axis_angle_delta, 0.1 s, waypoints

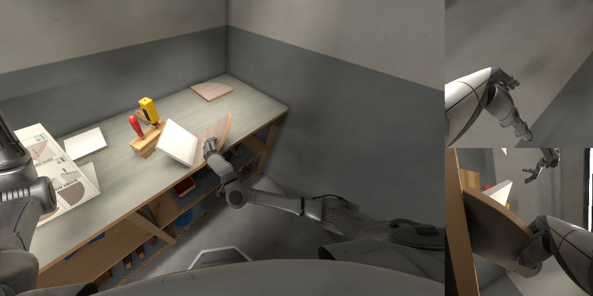R 558 -23 89, 99 -7 -12, 13 64 76, 12, tips 17 38 133, 23 65 135, 7 67 134, -11 67 131. L 643 498 471, 69 32 -65, -68 -2 -73, 104, tips 9 10 133, 25 -112 135, 7 -113 135, -11 -113 131. Base. Head -7 50. Camera 131 -8 585, 63 -8 -77, -12 -99 0

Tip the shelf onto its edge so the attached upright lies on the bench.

right position: 0.9 0.4 2.2; rotation: -0.98 0.19 -0.06 9.2; gripper: 0.0; thumb: 0.6 4.4 -2.6; index: -0.2 -2.7 -1.3; middle: 0.0 -1.3 -0.6; ring: 0.0 -0.8 -0.3
left position: 0.0 -0.1 0.0; rotation: 0.06 -0.91 0.41 0.4; thumb: 0.0 0.0 0.0; middle: 0.0 0.0 0.0
base: 0.0 0.1 0.0
head: -0.1 0.0
